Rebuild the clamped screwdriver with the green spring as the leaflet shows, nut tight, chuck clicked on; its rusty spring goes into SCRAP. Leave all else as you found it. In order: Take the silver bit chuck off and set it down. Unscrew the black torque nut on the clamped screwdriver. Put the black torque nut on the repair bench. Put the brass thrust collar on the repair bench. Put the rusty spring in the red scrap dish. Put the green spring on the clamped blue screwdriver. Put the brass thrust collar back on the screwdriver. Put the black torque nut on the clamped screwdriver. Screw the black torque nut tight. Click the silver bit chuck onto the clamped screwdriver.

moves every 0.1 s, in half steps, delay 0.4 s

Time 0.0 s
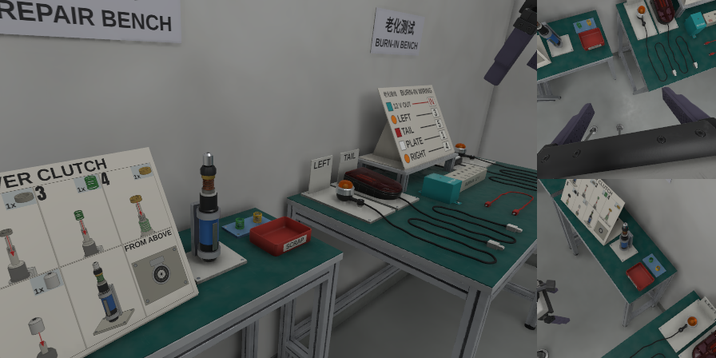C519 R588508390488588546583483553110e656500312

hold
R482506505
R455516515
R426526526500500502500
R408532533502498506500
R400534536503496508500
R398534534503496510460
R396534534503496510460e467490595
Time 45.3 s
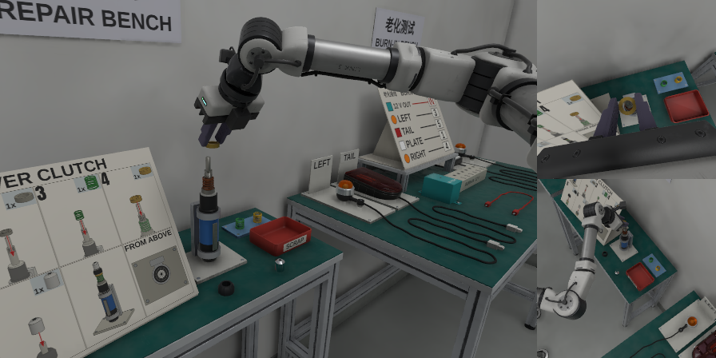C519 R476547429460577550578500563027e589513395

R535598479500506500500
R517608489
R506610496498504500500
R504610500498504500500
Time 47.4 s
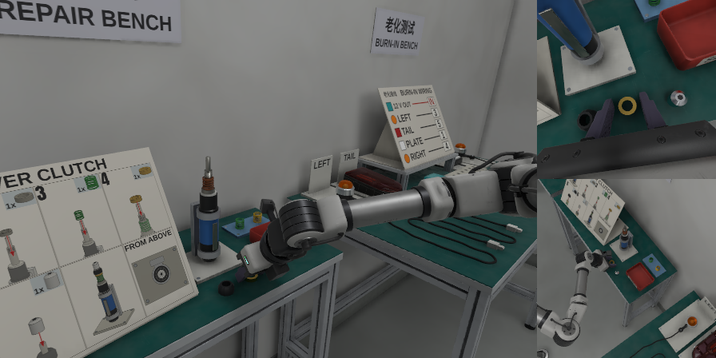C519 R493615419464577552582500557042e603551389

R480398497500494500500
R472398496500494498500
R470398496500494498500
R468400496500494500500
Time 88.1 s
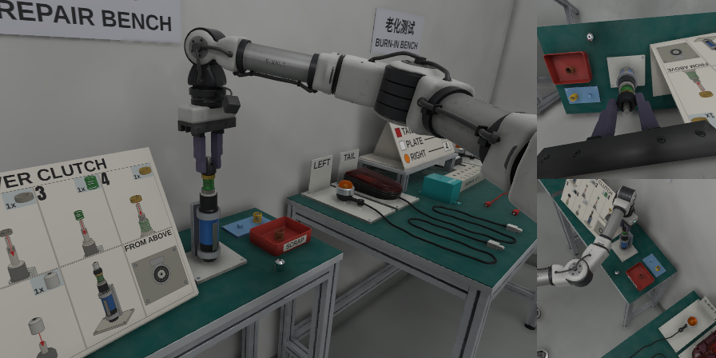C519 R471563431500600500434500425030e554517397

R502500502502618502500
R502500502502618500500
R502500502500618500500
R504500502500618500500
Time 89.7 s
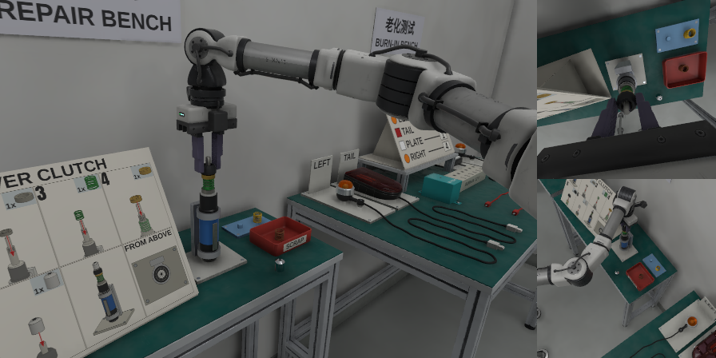C519 R471563431499600500587500550030e554514396

R504500496500616500500
R502500498500618500500
R502500498500610500511
R502500498500568500500
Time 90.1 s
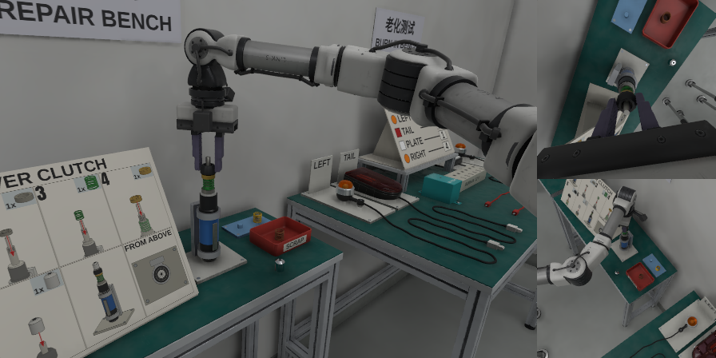C519 R471563431500600500594500466030e554512396

R502500498500526500500
hold
hold
hold
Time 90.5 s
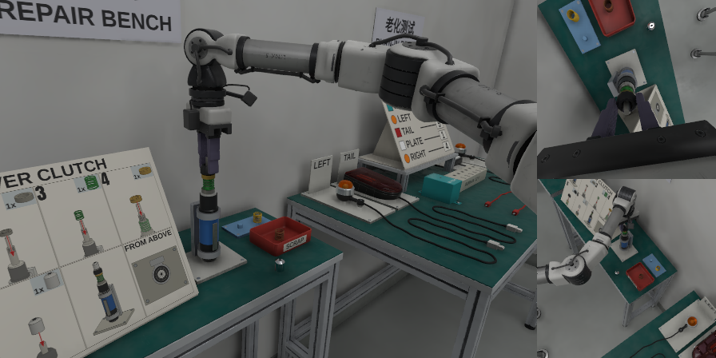C519 R471563431500600500540500409030e554511395

hold
hold
R500500500500450500500
R500500500500402500500
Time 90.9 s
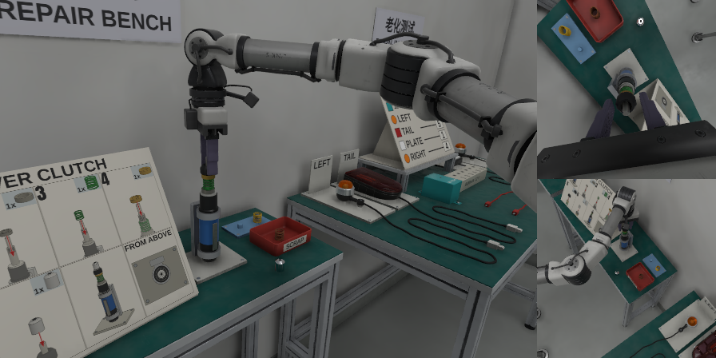C519 R471563431500600500536500407041e554510395

R500500500498384500500
R500502500500384500500
R498500500500382500500
R500500500500382498500
R500500500500382498500
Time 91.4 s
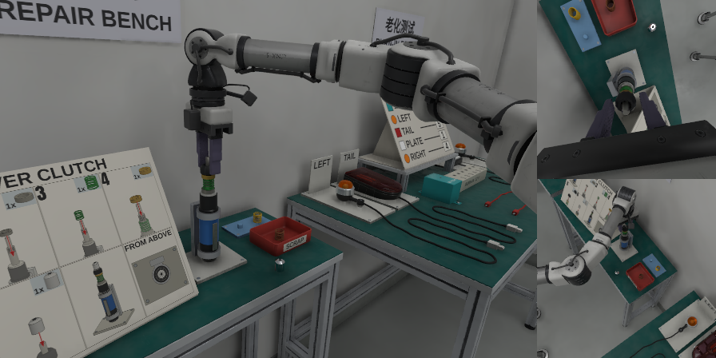C519 R471563431500600500573500432041e554512396

R500500500500384500500
R500500500500384500500
R500500500500382500500
R500500500500382500500
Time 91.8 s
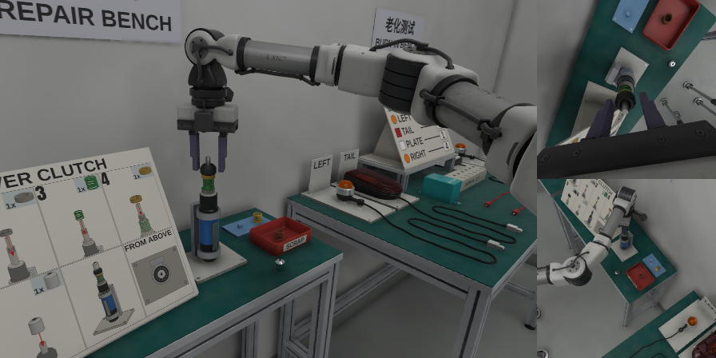C519 R471563431500600500599500513041e554513396

R500500500500382498500
R500500500500382498500
R498500500500384500500
R500500500498384500500
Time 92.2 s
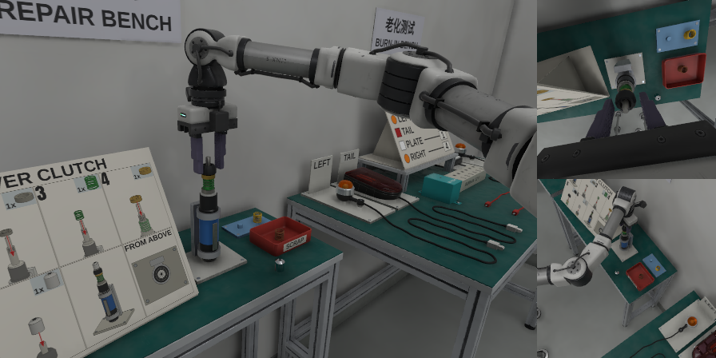C519 R471563431500600500554500584041e554515396

R500500500500382500500
R500500500500382500500
R500500500500384498500
R500500500500384498500
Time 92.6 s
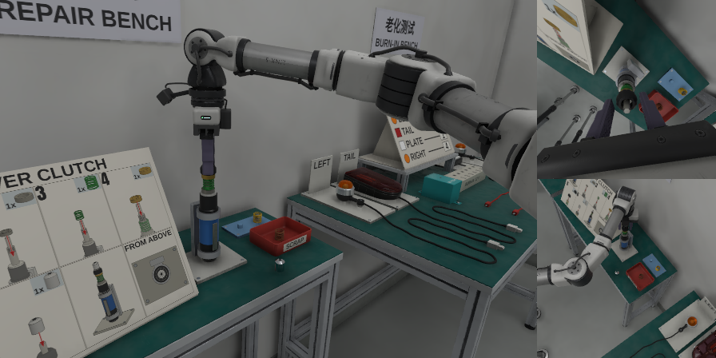C519 R471563431500600500471500596041e554516396

R500500500500382500500
R500500500500382500500
R500500500500382498500
R500500498500382498500
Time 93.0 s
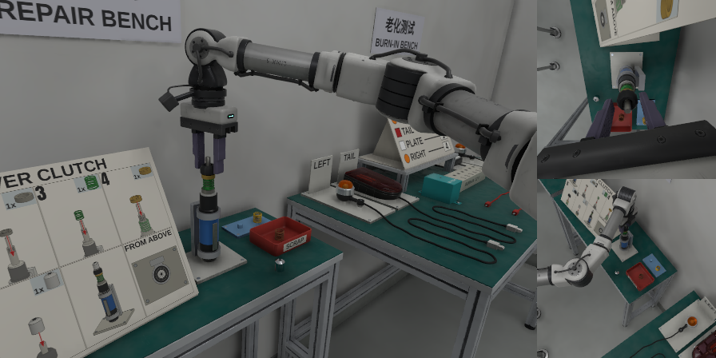C519 R471563431500600500408500540041e554517396

R500500500500392498460
R500500500500432500500
R500500500500474500500
hold
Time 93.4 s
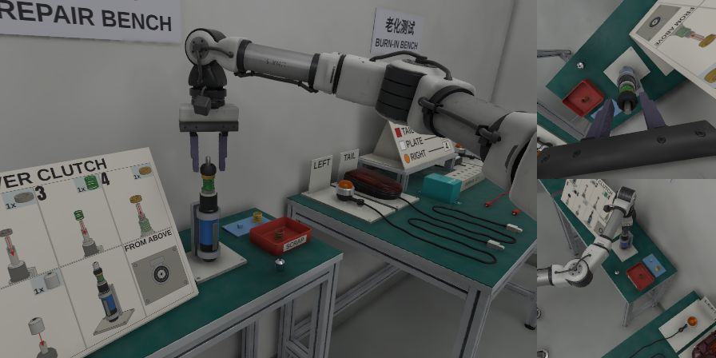C519 R471563431500600500411500455041e554518397

hold
hold
hold
hold
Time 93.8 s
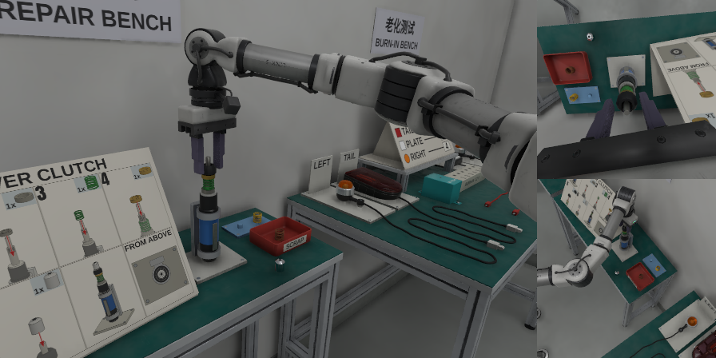C519 R471563431500600500437500422033e554518397

R500500500500548500500
R500500500500598500500e498504500
R500500502500616500500
R500500502500616502500
R502500502500618502500
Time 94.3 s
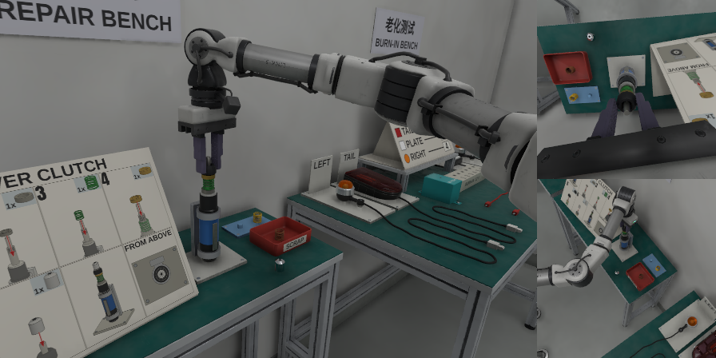C519 R471563431500600500427500431030e554518397

R502500502500618502500
R502500502502618502500
R502500502502618500500
R504500502500618500500
